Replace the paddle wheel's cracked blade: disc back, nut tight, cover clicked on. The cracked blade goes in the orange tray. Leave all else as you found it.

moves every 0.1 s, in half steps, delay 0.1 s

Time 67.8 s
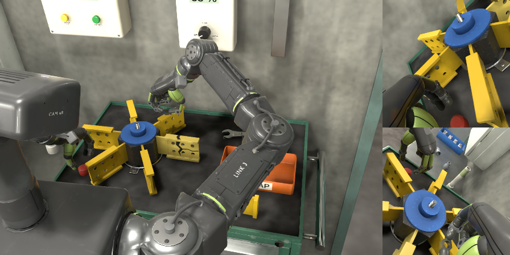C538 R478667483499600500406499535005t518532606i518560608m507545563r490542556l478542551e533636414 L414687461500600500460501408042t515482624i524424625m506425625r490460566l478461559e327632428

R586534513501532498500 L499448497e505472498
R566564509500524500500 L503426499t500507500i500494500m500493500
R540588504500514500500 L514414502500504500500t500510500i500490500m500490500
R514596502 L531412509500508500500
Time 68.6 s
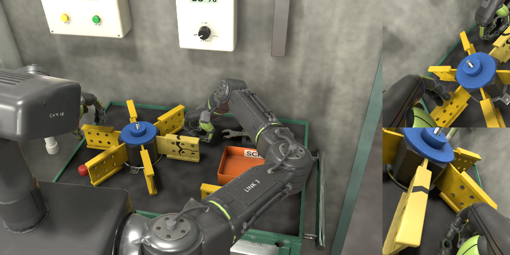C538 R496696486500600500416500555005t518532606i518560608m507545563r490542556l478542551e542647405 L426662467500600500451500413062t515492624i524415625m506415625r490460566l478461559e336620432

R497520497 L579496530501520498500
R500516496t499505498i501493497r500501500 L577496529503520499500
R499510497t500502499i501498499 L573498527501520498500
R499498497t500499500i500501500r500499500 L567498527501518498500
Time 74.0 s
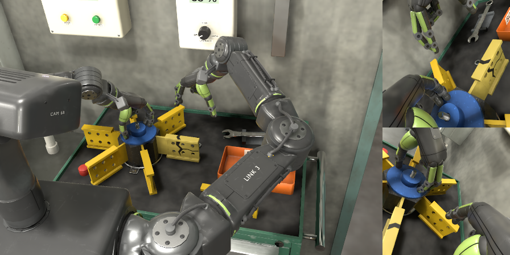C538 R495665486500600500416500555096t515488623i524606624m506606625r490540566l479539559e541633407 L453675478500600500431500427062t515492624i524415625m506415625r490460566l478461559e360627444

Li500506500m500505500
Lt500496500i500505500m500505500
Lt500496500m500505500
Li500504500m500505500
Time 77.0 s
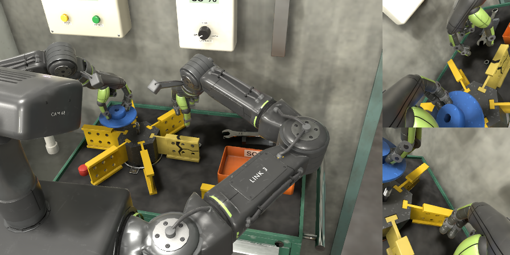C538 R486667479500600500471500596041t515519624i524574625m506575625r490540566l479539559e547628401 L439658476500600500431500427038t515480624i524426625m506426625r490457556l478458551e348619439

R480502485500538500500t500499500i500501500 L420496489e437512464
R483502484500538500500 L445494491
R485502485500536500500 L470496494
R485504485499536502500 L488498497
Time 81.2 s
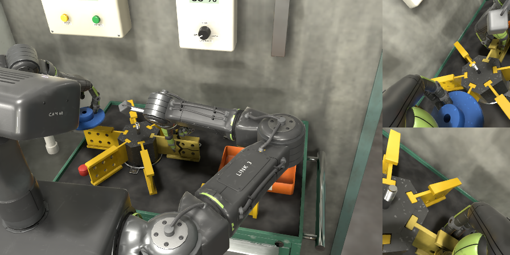C538 R480684472500600500529500596004t515536625i524554626m506555626r490540566l479539559e539632409 L420657474500600500431500427038t514480624i524426625m506426625r490457556l478458551e332622430

Rt501510497i499496498m500497498r500500499l500500499
Rt502519492i497491495m500493495r500500497l501500497
Rt503525489i497488494m499490494
Rr500500497l501501497
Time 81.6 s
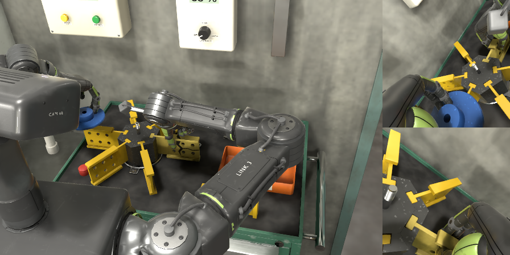C538 R480684472500600500529500596000t515538624i523553625m507554625r490540564l479539558e539632409 L420657474500600500431500427038t514480624i524426625m506426625r490457556l478458551e332622430

Rm499489494r500500497
Rl500500498
Rr500500497l500500498
R501494498
R499486497r500501497l500501498
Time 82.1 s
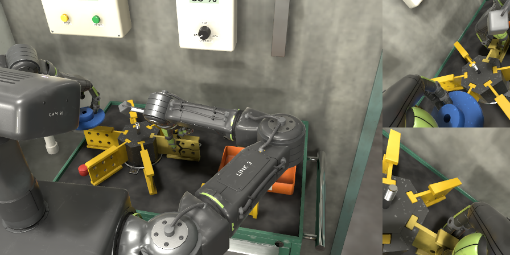C538 R480684472500600501529499596000t515539624i525553625m506554625r490540560l479540554e539632409 L420657474500600500431500427038t514480624i524426625m506426625r490457556l478458551e332622430

R499474497
R499462497e498474499
R501452498497500501500i496488495r500501498l500501498e496470500
R501448498
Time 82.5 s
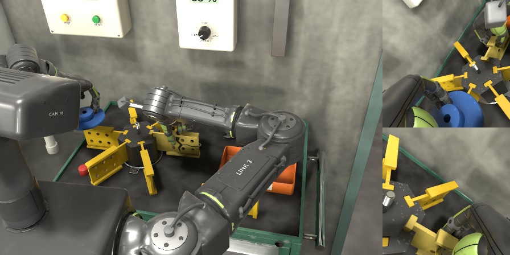C538 R479680472500600501529499596000t515539624i525553625m506554625r490541558l478541552e539630409 L420657474500600500431500427038t514480624i524426625m506426625r490457556l478458551e332622430

R499450497
R499452497t503522491r499502499
R502450496 Lt503481496m501510497
R511446494
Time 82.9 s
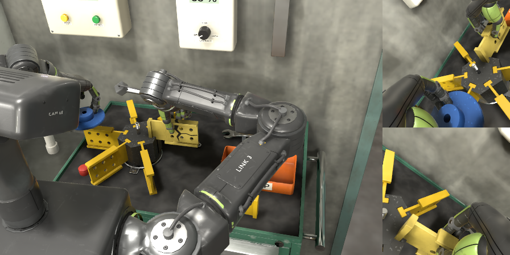C538 R479670472500600499529501596000t515539624i524553625m506554625r490542556l478542551e538625409 L420657474500600500431500427038t514480624i524426625m506426625r490457556l478458551e332622430

R526444490
R559466480
R586490472e559504440
R600504469e562514431
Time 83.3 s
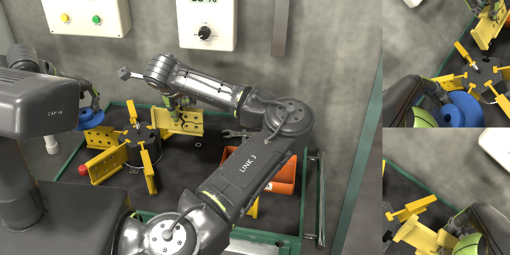C538 R485660470500600500529500596000t515539624i524553625m506554625r489543556l478542551e542621404 L420657474500600500431500427038t515480624i524426625m507426625r490457556l478458551e332622430

R600502469e557516429
R598504470501498498500e551516426
R596508470
R596512470503500499500
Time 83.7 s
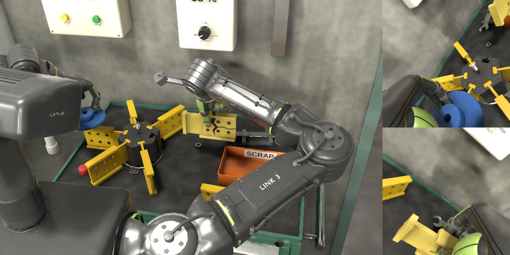C538 R507661464500600500528500596000t515539624i524553625m506554625r489543556l478542551e555624388 L421657474500600500431500427038t515480624i524426625m507426625r490457556l478458551e332622430

R593518471504500500500
R586520472
R574520475503500497500
R551514483503500497500
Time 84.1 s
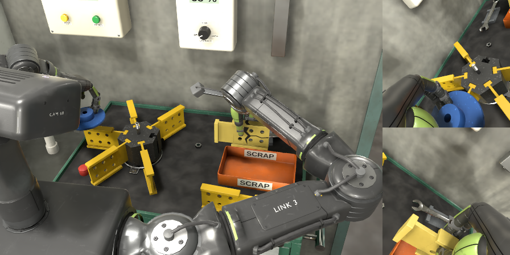C538 R527665458500600502527498596000t515539624i524553625m506554625r489543556l478542551e563630371 L421657474500600500431500427038t515480624i524426625m507426625r490457556l478458551e332622430

R529508489
R511502494
hold
hold
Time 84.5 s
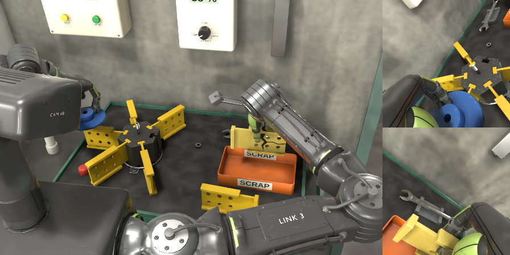C538 R535668456501600503527497596000t515539624i524553625m506554625r489543556l478542551e565632364 L421657474500600500431500427038t515480624i524426625m507426625r490457556l478458551e333622430

R498496499
R498498499
R498510499503502499500
R500526500504504500500
R502548501504506500500
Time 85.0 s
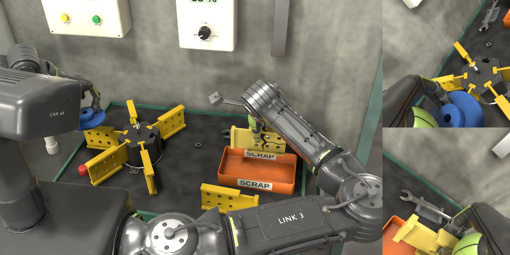C538 R535669456501600504528496596000t515539624i524553625m506554625r489543556l478542551e565632364 L421657474500600500431500427038t515480624i524426625m507426625r490457556l478458551e333622430

R502562501503506499500
R500562500503504499500e500512500
R498550499e500508500
R499534497e499506502
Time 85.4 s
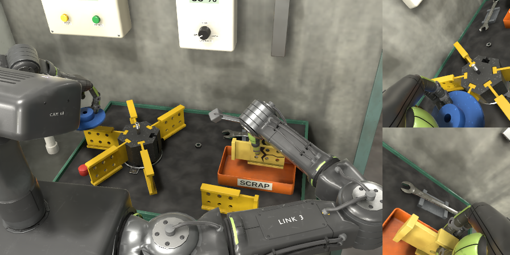C538 R536681457502600506532494595000t515539624i524553625m506554625r489543556l478542551e565635363 L421657474500600500431500427038t515480624i524426625m507426625r490457556l478458551e333622430

R499522497t502517494i498491496m499492496
Rt501506498i499497499m500497499
Rt500499500i500501500m500501500
Rt500497500i500503500m500503500
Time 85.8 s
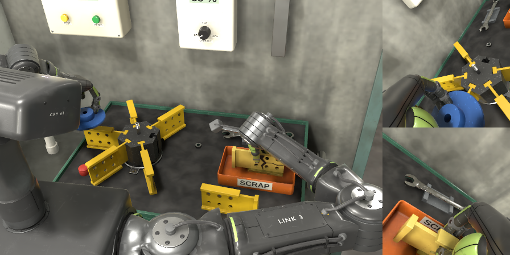C538 R536687457502600507532493595000t515538624i524553625m506554625r489543556l478542551e565636363 L421657474500600500431500427038t515480624i524426625m507426625r490457556l478458551e333622430

Rt500495500i500505500m500505500
Rt500483500i500517500m500516500r500498504l500499504
Rt500483500i500517500m500518500r500499504l500499503
Ri500515500r500498507l501498506
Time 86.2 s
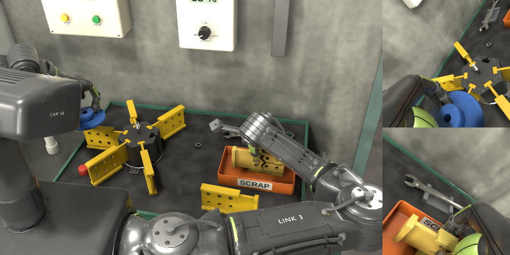C538 R536687457502600506532493595016t515531624i524561626m506562625r490542557l478541552e565636363 L421657474500600500431500427038t515480624i524426625m507426625r490457556l478458551e333622430

Rt500495500i500507500r500500504l501499503
Rr500500503l500500503
Rr500500502l500500502
Rr500500502
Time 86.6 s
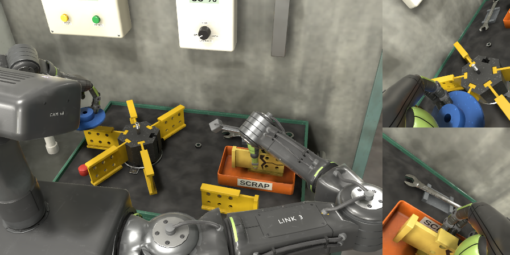C538 R536687457502600507532493595042t515518624i524575626m506575625r490541564l478540558e565636363 L421657474500600500431500427038t515480624i524426625m507426625r490457556l478458551e333622430

hold
Rr500500501l501500501
Rr500499501
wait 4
R496498498
hold
hold
hold
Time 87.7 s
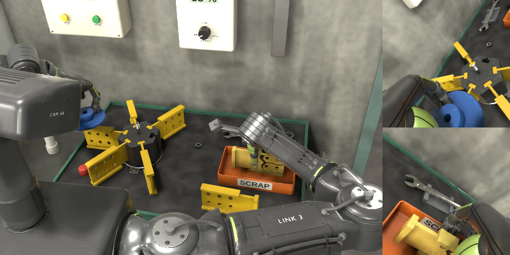C538 R536687457502600507532493595042t515518624i524575626m506575625r490540566l479539559e565636364 L421657474500600500431500427038t515480624i524426625m507426625r490457556l478458551e333622430

R498484499
R498468499
R499446497
R497430497500498500500t500501500i500499500
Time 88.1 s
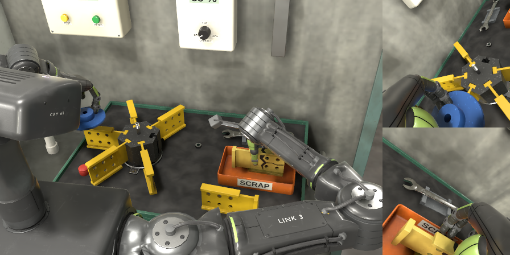C538 R536683457502600507532493595042t515518624i524575626m506575625r490540566l479539559e565636364 L421657474500600500431500427038t515480624i524426625m507426625r490457556l478458551e333622430

R494436493500488500500t500506500i500497500m500498500r500500499l500500499
R492458488498476499500t500501500i500499500m500500501r500500501l500500501
R491478485498468499500m500499500r500500501
R491492485500466500500
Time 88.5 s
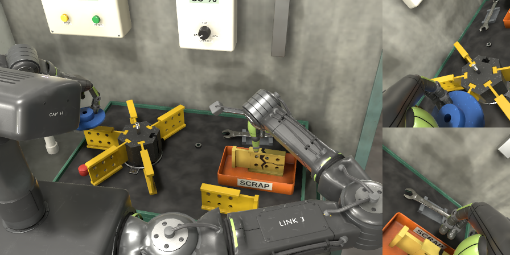C538 R535672456501600506520494598038t515521624i524574625m506575626r490540566l478539559e566633362 L421657474500600500431500427038t515480624i524426625m507426625r490457556l478458551e333622430

R492498483500464500500
R490498483500462500500
R490498483500462500500m500501500
R489498484498464499500
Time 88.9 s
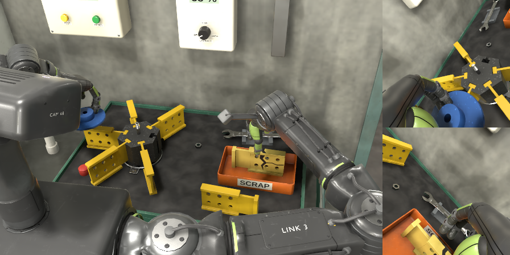C538 R533671452499600506493494600040t515519624i524574626m506574625r490540566l478539560e566634357 L421657474500600500431500427038t515480624i524426625m507426625r490457556l478458551e333622430

R491498485498464499500
R491498485500462500500
R489498484500462500500
R489498484499462497500
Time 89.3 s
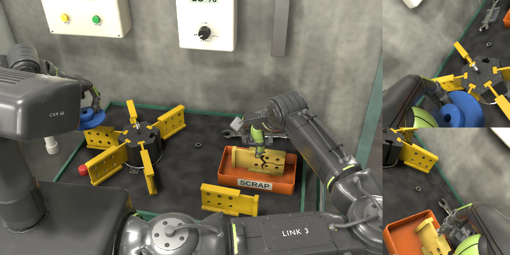C538 R531671449498600505466494594040t515519624i524574626m506575625r490540566l478539560e567635355 L421657474500600500431500427038t515480624i524426625m507426625r490457556l478458551e333622430

R490498483499464497500
R490498483498464499500
R489498484498462499500e499494508
R489498484500462500500
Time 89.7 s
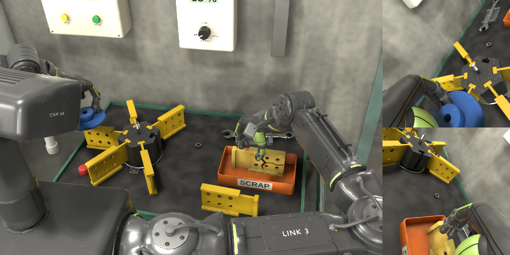C538 R529671446497600504441495581040t515519624i524574626m506575625r490540566l478539560e567635355 L421657474500600500431500427038t515480624i524426625m507426625r490457556l478458551e333622430

R489498484501462498500
R489500484499464497500
R489498484498464499500
R489498484498464499500
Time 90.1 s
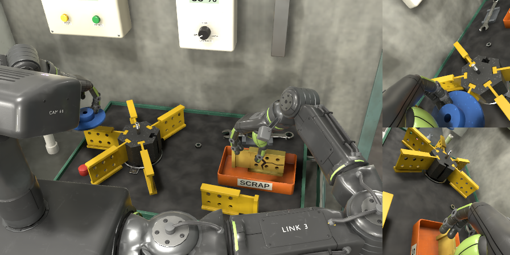C538 R527671443497600503421496561040t515519624i524574626m506575625r490540566l478539560e566634357 L421657474500600500431500427038t515480624i524426625m507426625r490457556l478458551e332621430

R489498484501462498500
R489498484501462498500
R490498483498464499500
R490498483498464499500
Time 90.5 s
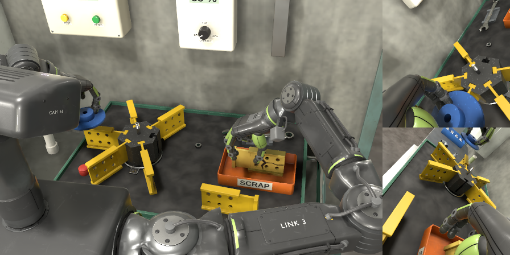C538 R525671440497600502407496537040t515519624i524574626m506575625r490540566l478539560e566635361 L421657474500600500431500427038t515480624i524426625m507426625r490457556l478458551e332621430

R489498484501462498500e496494524 Le502502501
R489498484501462498500
R489498484499464497500
R487498484499464497500
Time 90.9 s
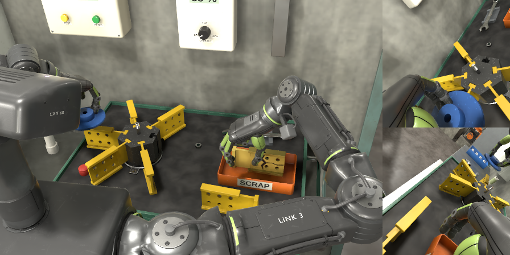C538 R523671437497600501401497510040t515519624i524574626m506575625r490540566l478539560e565634365 L421657474500600500431500427038t515480624i524426625m507426625r490457556l478458551e332622430

R487498484498464499500
R489498484498464499500
R489498484501464498500
R489498484501462498500
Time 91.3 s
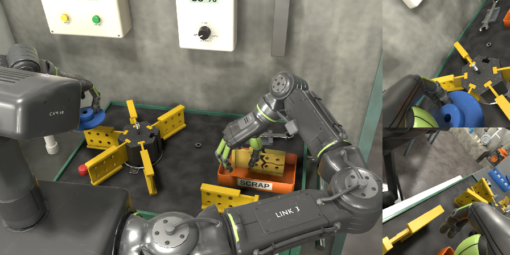C538 R522671434498600500402498482040t515519624i524574626m506575625r490540566l478539560e564634371 L421657474500600500431500427038t515480624i524426625m507426625r490457556l478458551e333621430

R490498483501462498500
R490498483499464497500e492494525 Le504500502
R489498484499464497500e492494525
R487498484500462500500e490496522
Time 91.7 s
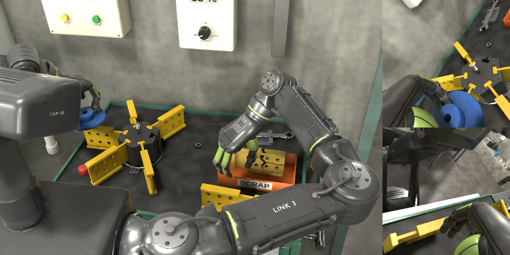C538 R520671431499600500410499456040t515519624i524574626m506575625r490540566l478539560e562634375 L421657474500600500431500427038t515480624i524426625m507426625r490457556l478458551e333621430

R487498484500462500500
R490498483501464498500
R489494484501464498500
R489500484498464499500
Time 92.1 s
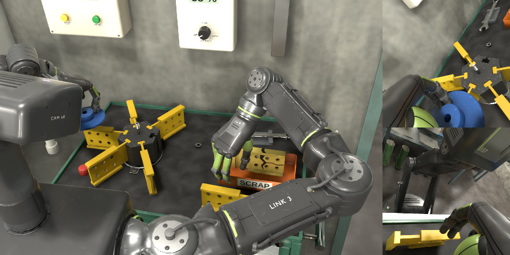C538 R518671428499600501426500433040t515519624i524574626m506575625r490540566l478539560e561633379 L421657474500600500431500427038t515480624i524426625m507426625r490457556l478458551e333622430

R489498484500464500500
R490498483501462498500
R490498483501462498500e493488517
R489498484501464498500e491476516
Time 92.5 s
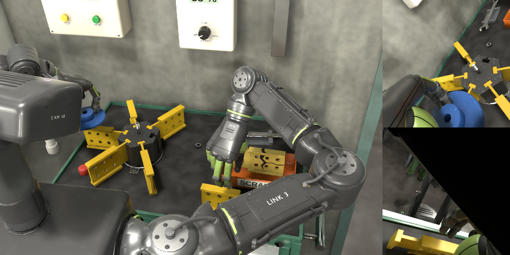C538 R516671425500600500448500415040t515519624i524574626m506575625r490540566l478539560e559634383 L421657474500600500431500427038t515480624i524426625m507426625r490457556l478458551e333622430

R490498487500470500500e493476510
R493500486500476500500e495486507 L497502497
R497494492500486500500e495484507
hold
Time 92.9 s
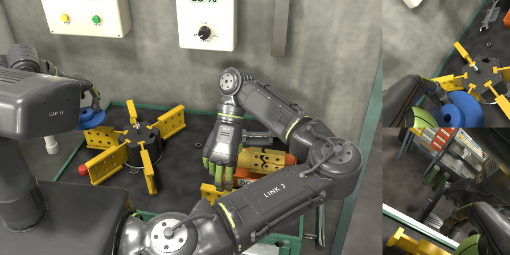C538 R514671422500600501467501406040t515519624i524574626m506575625r490540566l478539560e558629385 L421657474500600500431500427038t515480624i524426625m507426625r490457556l478458551e332621430

hold
hold
R498508495
R499520493e501500498
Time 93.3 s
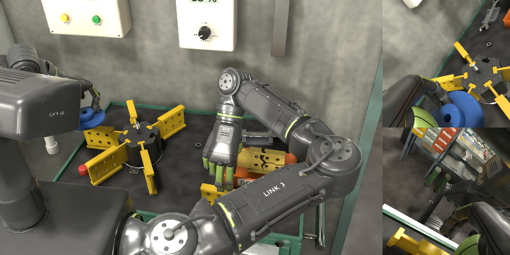C538 R514671422500600500467500406040t515519624i524574626m506575625r490540566l478539560e557628385 L421657474500600500431500427038t515480624i524426625m507426625r490457556l478458551e332621430

R500534491e502498496
R502544490e501504498
R501550492
R502548496
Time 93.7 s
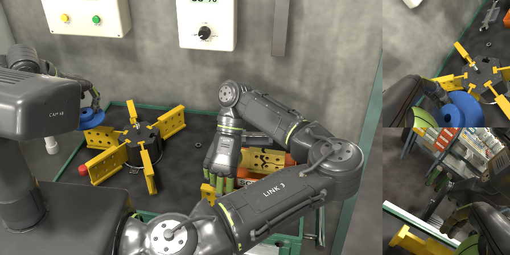C538 R515680421500600500467500406040t515519624i524574626m506575625r490540566l478539560e558629384 L420657474500600500431500427038t515480624i524426625m507426625r490457556l478458551e332622430

R500536500
R498524499
R499512497501498498500
hold
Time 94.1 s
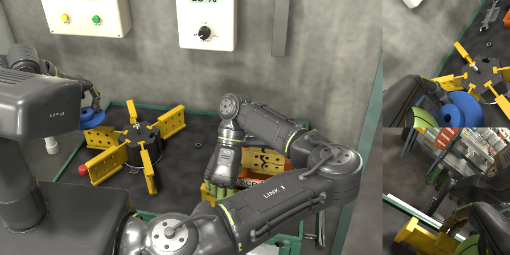C538 R515687421500600500467500406040t515519624i524574626m506575625r490540566l478539560e558632384 L421657474500600500431500427038t515480624i524426625m507426625r490457556l478458551e332622430

R499498497500500500500
Rt500505500i500495500m500495500
hold
Ri500494500m500495500
Rt500504500i500494500m500495500
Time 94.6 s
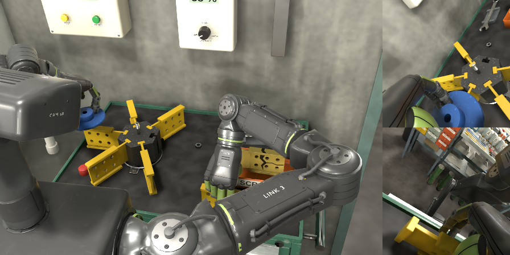C538 R515688421500600500468500405033t515523624i524570626m506571625r490540566l478539560e558632384 L421657474500600500431500427038t515480624i524426625m507426625r490457556l478458551e332622430

Rt500504500i500494500m500495500
Rt500504500i500494500m500495500
Rt500504500i500494500m500495500
Rt500504500i500494500m500495500
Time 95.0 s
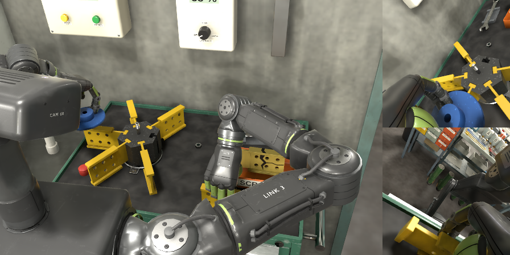C538 R515688421500600500467500405022t515527624i524563626m506565625r490540566l478539560e558632384 L421657474500600500431500427038t515480624i524426625m507426625r490457556l478458551e332622430

Rt500504500i500494500m500495500
Rt500504500i500494500m500495500
Rt500505500i500494500m500495500
Rt500505500i500495499m500495500
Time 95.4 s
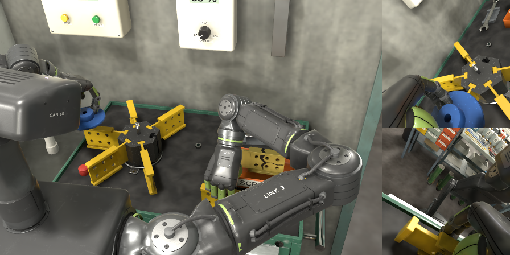C538 R515688421500600500467500405010t515532624i524556626m506559625r490540566l478539560e558632384 L421657474500600500431500427038t515480624i524426625m507426625r490457556l478458551e332622430

Rt500505500m500495500
Rt499500500m500495500
Rt500506498i498496499m500498499r500500499l501500499
Rt501513496i498493498m500496497r500500497l501500497 Lt501481496m499510497
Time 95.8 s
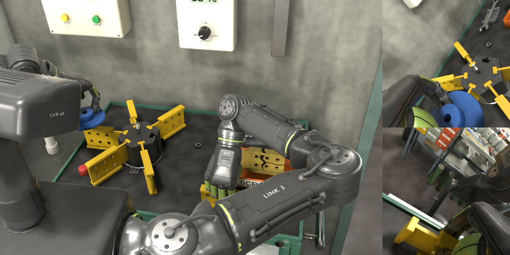C538 R515688421500600500467500405003t515535625i525552626m506554626r490540566l478539560e558632384 L421657474500600500431500427038t515480624i524426625m507426625r490457556l478458551e332622430

Rt502518493i497491496m499494495
Rm499494496r500500497l501500497
Rt503517494i498490497m499493497r500500497
Rr500500497l500500498
